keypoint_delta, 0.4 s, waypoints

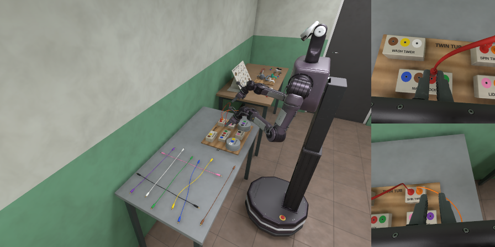R 390 853 1620, -54 79 31, 50 1 86, 19. L 300 963 1401, -53 79 31, 51 1 86, 11. Base. Camera 1095, -2 56 83, 100 4 0

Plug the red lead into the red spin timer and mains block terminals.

R500500500500500501500500501 L499538499494499491505499509 B500500500
